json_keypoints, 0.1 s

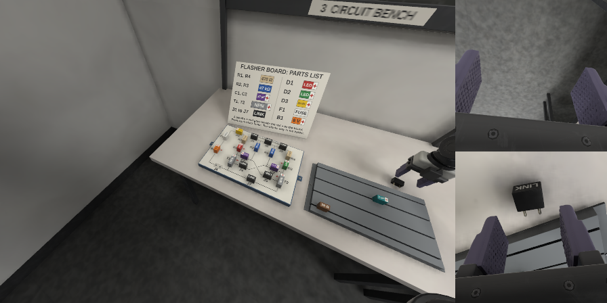R 189 -769 44, 0 -1 -100, -92 -40 0, 55. L 526 452 263, 0 0 -100, 64 -77 0, 94. Base. Head -25 52. Camera 228 -32 551, 56 -26 -79, -42 -91 0
{"right": {"points": [189.0, -768.0, 163.7, 223.1, -753.7, 43.6, 154.4, -783.6, 43.9]}, "left": {"points": [525.5, 451.9, 383.4, 562.4, 408.3, 263.4, 489.4, 495.8, 263.3]}, "base": [0.0, 0.0, 0.000], "head": [-0.435, 0.906]}

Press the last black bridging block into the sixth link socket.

{"right": {"points": [189.4, -768.1, 157.6, 223.5, -753.9, 37.5, 154.8, -783.7, 37.8]}, "left": {"points": [525.4, 451.9, 383.7, 562.3, 408.4, 263.8, 489.3, 495.9, 263.6]}, "base": [0.1, 0.0, 0.000]}
